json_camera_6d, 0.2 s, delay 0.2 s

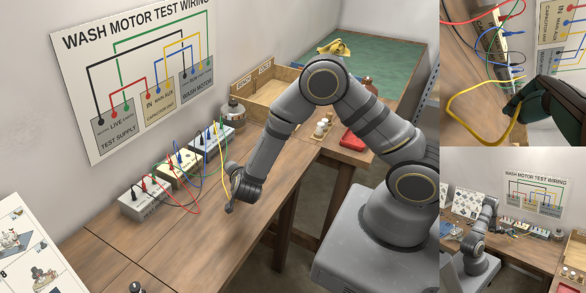R 59 89 1001, 34 28 90, -56 -70 43, 0, tips 7 40 102, 16 34 102, 6 38 53. Base. Camera 742, 0 -80 -60
{"arm": {"position": [0.059, 0.089, 1.001], "rotation": [-0.755, 0.651, 0.079, -0.562, -0.704, 0.433], "gripper": 0.000, "thumb": [0.007, 0.040, 0.102], "index": [0.016, 0.034, 0.102], "middle": [0.006, 0.038, 0.053]}, "base": [0.000, 0.000, 0.000]}

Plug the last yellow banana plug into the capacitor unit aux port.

{"arm": {"position": [0.102, 0.105, 1.037], "rotation": [-0.506, 0.859, 0.083, -0.713, -0.470, 0.521], "gripper": 0.000, "thumb": [0.013, 0.042, 0.101], "index": [0.015, 0.035, 0.102], "middle": [0.006, 0.038, 0.053]}, "base": [0.000, 0.000, 0.000]}
